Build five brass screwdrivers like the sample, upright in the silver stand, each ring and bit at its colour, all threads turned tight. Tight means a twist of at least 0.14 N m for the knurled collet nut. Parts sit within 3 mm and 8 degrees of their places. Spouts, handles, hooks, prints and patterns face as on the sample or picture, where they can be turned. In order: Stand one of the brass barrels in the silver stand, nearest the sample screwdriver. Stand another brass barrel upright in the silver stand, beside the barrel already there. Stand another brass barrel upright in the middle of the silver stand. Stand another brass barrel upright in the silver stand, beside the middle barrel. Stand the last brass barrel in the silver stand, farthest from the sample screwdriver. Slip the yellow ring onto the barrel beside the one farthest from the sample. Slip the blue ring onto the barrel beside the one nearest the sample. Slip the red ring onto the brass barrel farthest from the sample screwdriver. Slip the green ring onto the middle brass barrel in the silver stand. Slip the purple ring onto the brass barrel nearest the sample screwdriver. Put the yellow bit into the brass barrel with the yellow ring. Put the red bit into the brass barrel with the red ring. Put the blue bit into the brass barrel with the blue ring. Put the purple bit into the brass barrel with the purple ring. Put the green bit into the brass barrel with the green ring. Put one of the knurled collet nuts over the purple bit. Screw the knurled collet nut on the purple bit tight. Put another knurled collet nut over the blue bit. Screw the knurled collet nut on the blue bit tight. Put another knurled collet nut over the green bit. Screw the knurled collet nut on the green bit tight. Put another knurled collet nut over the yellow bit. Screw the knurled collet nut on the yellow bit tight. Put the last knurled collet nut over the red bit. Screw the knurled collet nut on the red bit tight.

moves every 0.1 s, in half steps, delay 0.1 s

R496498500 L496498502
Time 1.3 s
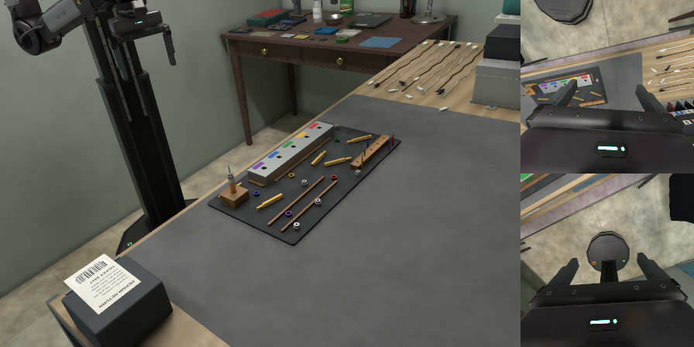C532 R422575490500600500415500447110e344551525 L528561535500600500585500553110e504449593

R498496496 L496498502
R501490490498502498500
R504480476496506494500
R507468460497510492500
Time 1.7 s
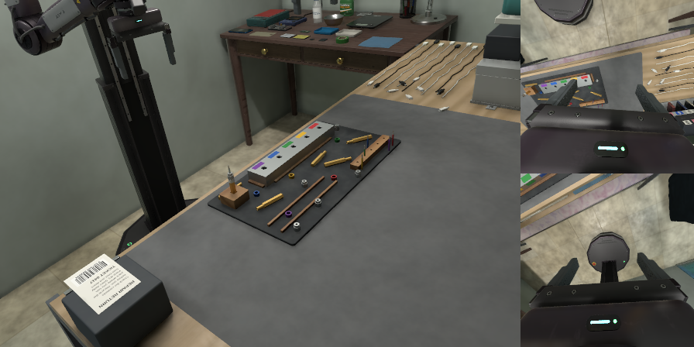C532 R423573488501600499415500448110e345551524 L528561535500600500585500553110e504449593

R509458446495512490500
R512450437493514488500
R512450437493514488500
R510456444493512488500
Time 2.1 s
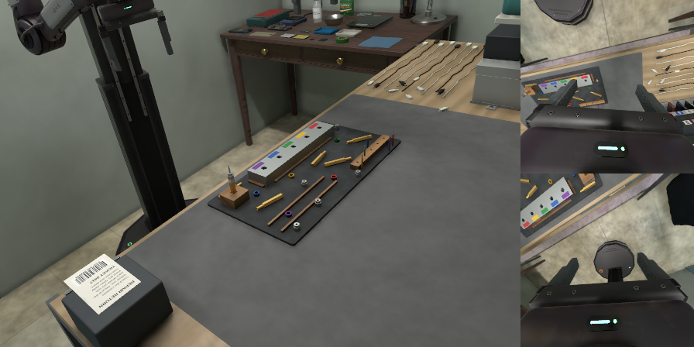C532 R426564475509599494410506456110e349550520 L528561535500600500585500553110e504449593

R507466458495510492500
R502476474496506494500
R499488488
hold
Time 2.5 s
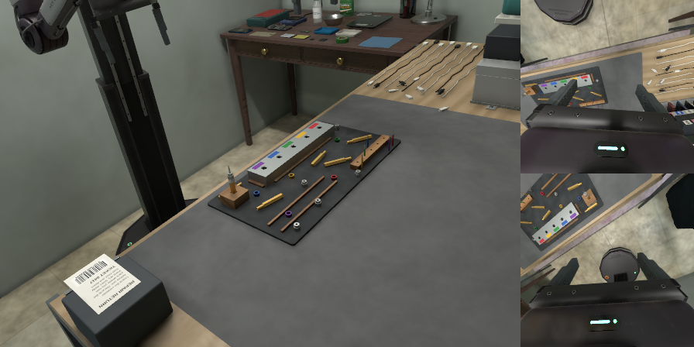C532 R427557467514599491408510462110e353549516 L528561535500600500585500553110e504449593

hold
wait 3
R494498502
hold
hold
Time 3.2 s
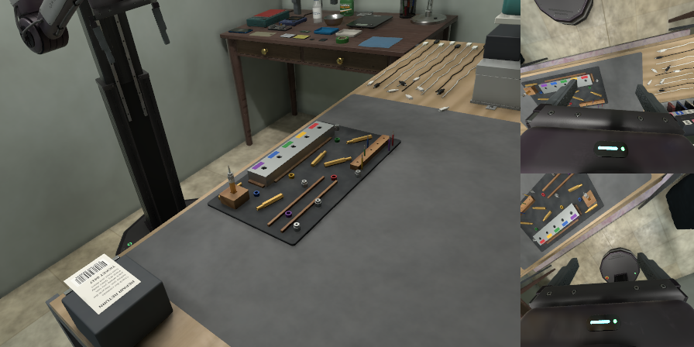C532 R427557467514599490408510462110e354549516 L528561535500600500585500553110e504449593

hold
B502499499
B508498495
B516496490
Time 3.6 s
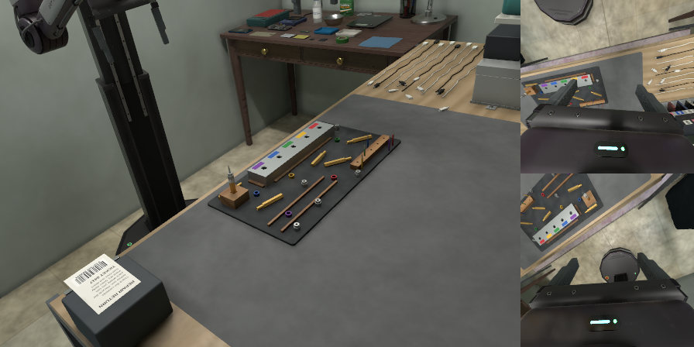C532 R427557466514599490408509462110e353549515 L528561534500600500585500553110e504449592

R498502494 B525493486
B532491482
B537490479
B541488476
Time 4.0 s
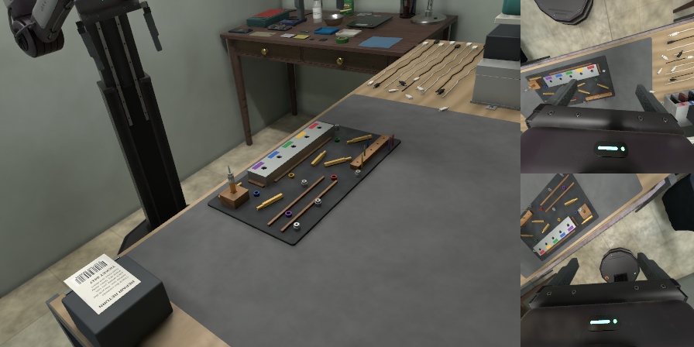C532 R425557452514599490406509466110e354548506 L530561515500600500587500549110e507449576

B545487474
B546487473
B546487473
B545487474
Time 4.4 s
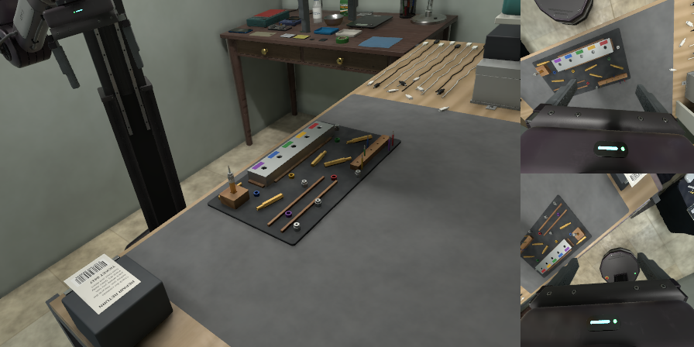C532 R421557428513599489404510474110e354549489 L530561483500600500591500541110e513449547

B543487475
B539489477
B534491480
B527492484
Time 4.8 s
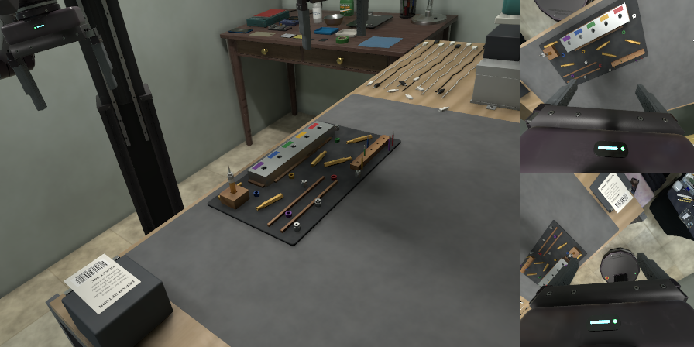C532 R415557406512599488402510481110e353549472 L528562453500600500594500534110e515449518

B520494488
B513497493
hold
hold
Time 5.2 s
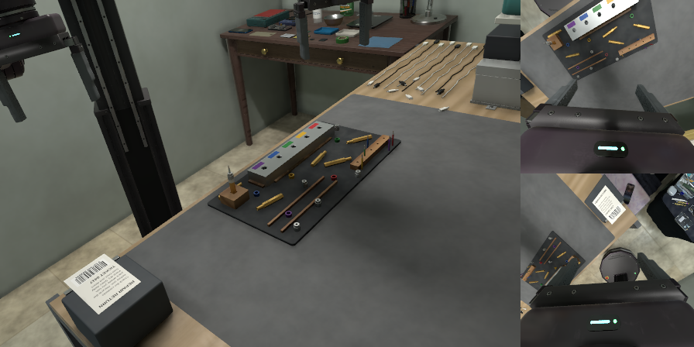C532 R412557398512599488402510484110e352549463 L526561440500600500595500531110e516449503

hold
hold
hold
hold
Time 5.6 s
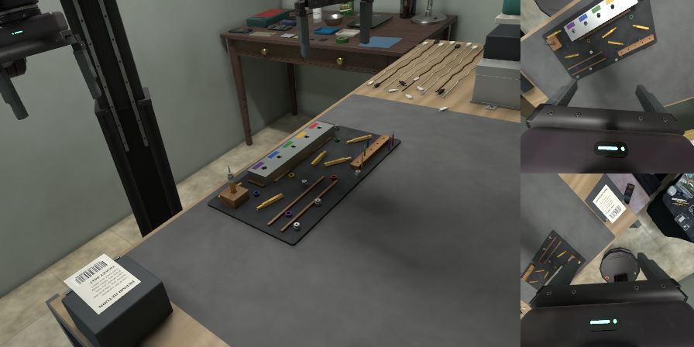C532 R412557399512598487402509484110e352549463 L526561442500600500595500532110e516449503

R498504500 L496502500
R498512504e502514498 L498512504e500516496
R498526506e502530496 L498526506e500532496
R498540504e502540496 L498538504e500542494
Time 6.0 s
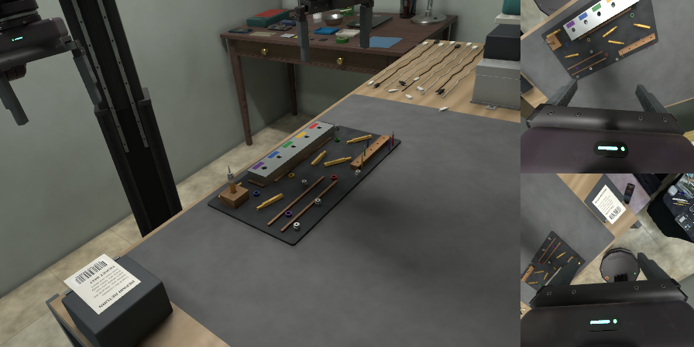C532 R412560398512599487402510484110e352550463 L526564441500600500595500532110e516450502

R498550500e500542500 L498548502e501546490
R496550500e500540500 L498548500e499544490
R496542500e502540498 L496540500e499540492
R496538502e504540498 L496538502e498540494
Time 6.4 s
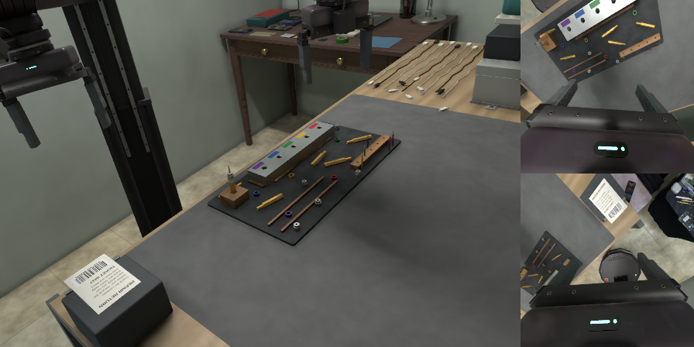C532 R412570398512599487402510484110e352559464 L526575441500600500595500532110e516460502

R496536504e504540496 L498536504e500542496
R498538504e502540496 L498536502e500542496
R498540502e504540496 L498538502e500542494
R498538500e504540496 L498538502e498540494
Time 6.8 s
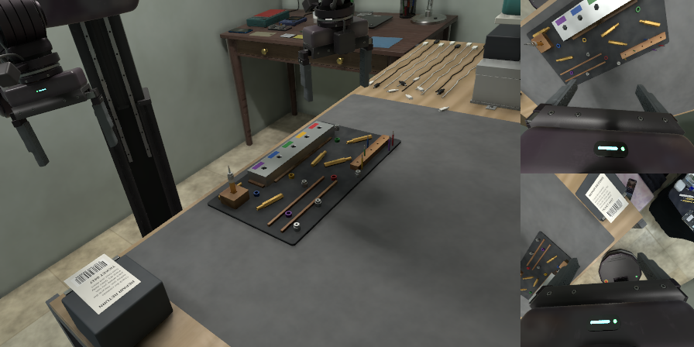C532 R412579399512599487402510484110e352568464 L526583441500600500595500532110e516469502

R498530500e506538494 L498528502e498538498
R496516502e506528492 L496514502e498526500
L496502502
R498498502
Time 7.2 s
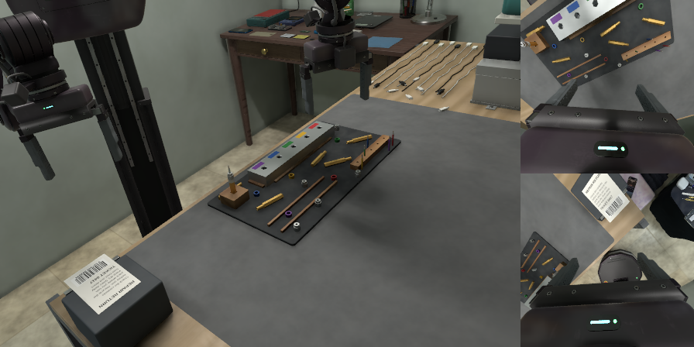C532 R412585398512599487402510484110e352576463 L526589441500600500595500532110e516476503

hold
hold
hold
hold
L500498504500502500500
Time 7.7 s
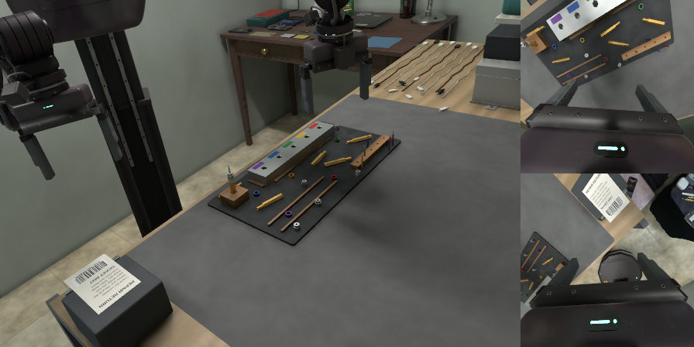C532 R412585398512599487402510484110e352576463 L526589441500600500595500532110e516476503

L504496506500504498500
L507492508500508498500
L509490511498512498500
L513490513498514496500
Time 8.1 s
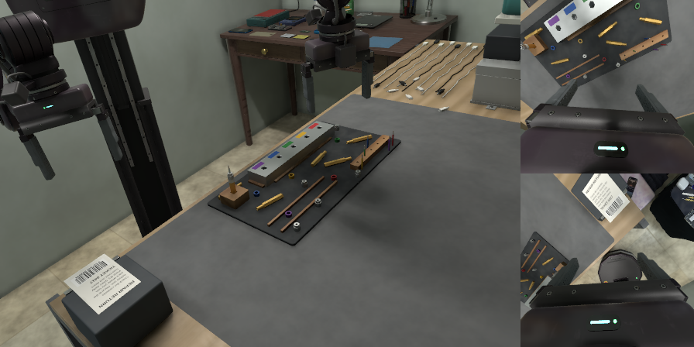C532 R412585398512599487402510484110e352576463 L528588442500600500596500528110e516476503

L517490517500518496500
L523486517500522496500
L525484520500524494500
L525484524500526494500
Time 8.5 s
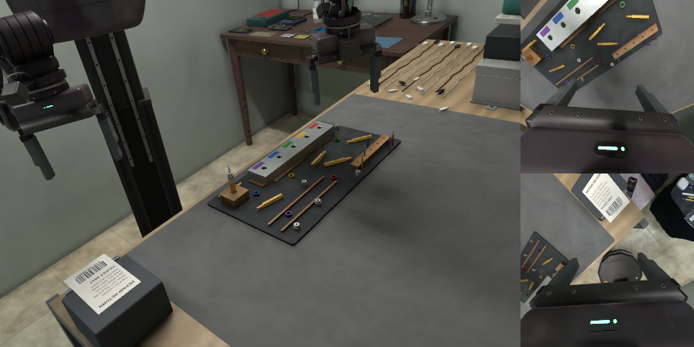C532 R412585398512599487402510484110e352576463 L532586445503600499599497515110e516475507

L526484528500530494500
L528484532500532494500
L528484534502534494500
L526486536502538494500e499496522
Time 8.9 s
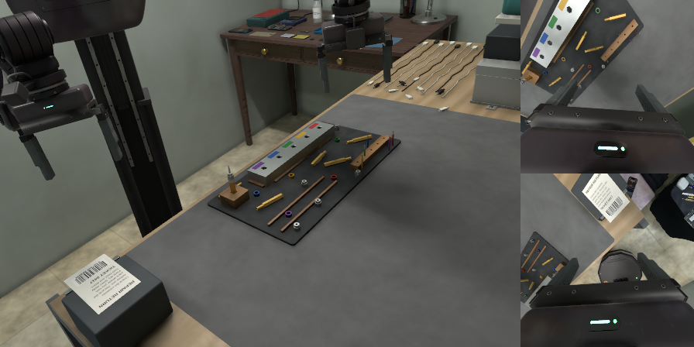C532 R412585398512599487402510484110e352576463 L539583450507600498599493492110e515473513

L526486538504540494500e498498528
L524488540504542494500e498500528
L522490539504546494500e498502530
L517492541504548496500e496500532
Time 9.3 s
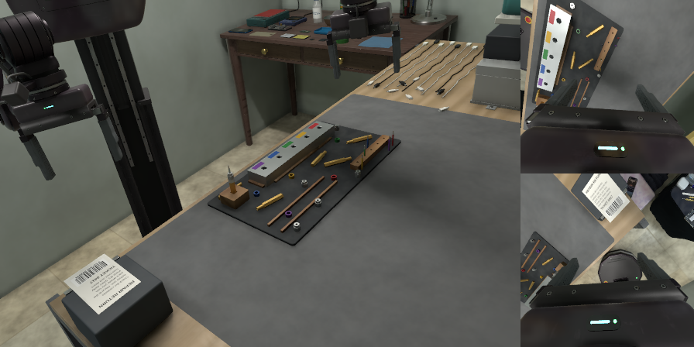C532 R412585398512599487402510484110e352576463 L545581458510599498592490462110e515472520

L515494543504548496500e496506532
L511498541504550498500e498510534
L507502541506554498500e500514532
L504506538506556498500e500516532
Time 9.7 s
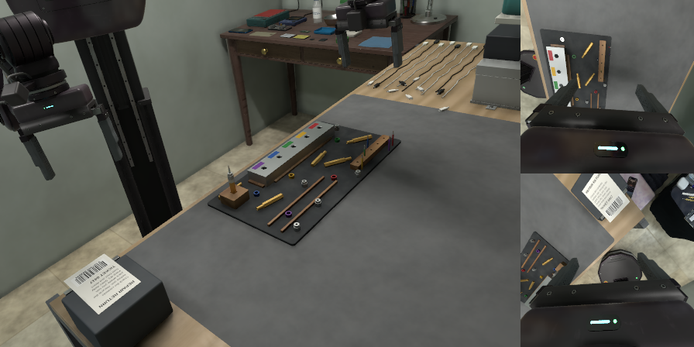C532 R412585398512599487402510484110e352576463 L549580467512599497571490431110e514472528

L498510536504558498500e498518532
L494512532504558500500e498520534
L492514530504560500500e500526528
L488516525504562500500e500526530
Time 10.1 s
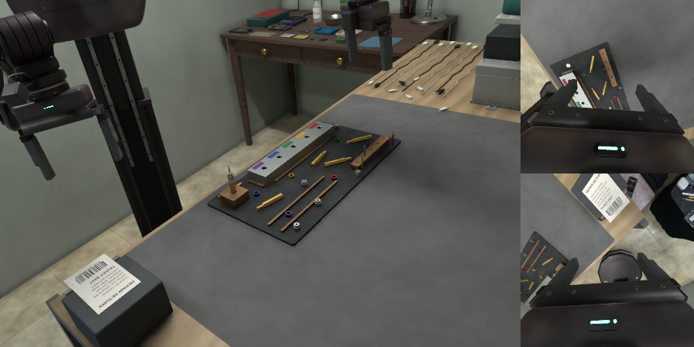C532 R412585398512599487402510484110e352576463 L550582475510599495535492407110e513476536

L483520521504564500500e502532526
L479522517502564500500e500528524
L475522514502566502500e501530520
L475522510502566502500e503532516
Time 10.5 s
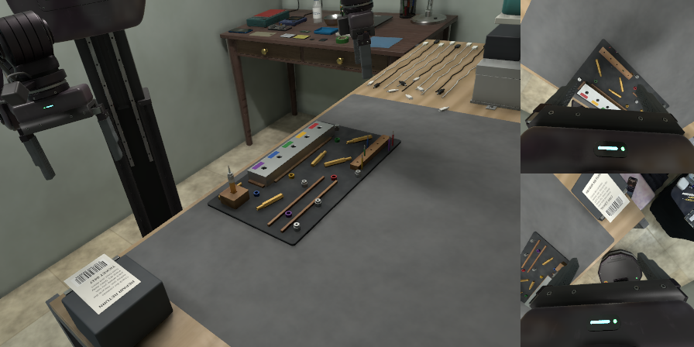C532 R412585398512599487402510484110e352576463 L547587479507600493487494401110e512481542

L474522504500566502500e503532514
L470522500498566500500e503534510
L468522498498564500500e503532508
L468520494498564500500e504530506
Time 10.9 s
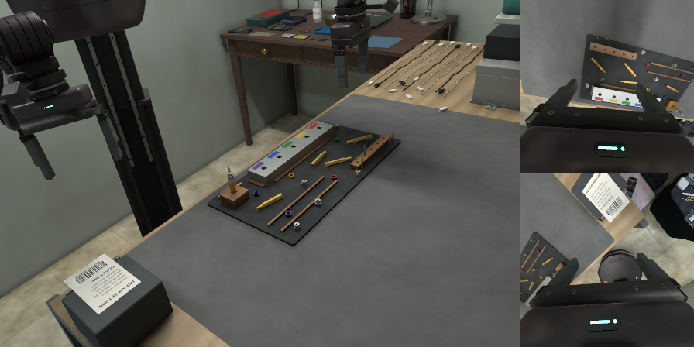C532 R412585398512599487402510484110e352576463 L541592480502600491441494420110e512487546

L468520492496564500500e504530502
L469518490496562500500e504526502
L471516490496560498500e504524500
L471514490496558498500e504524498
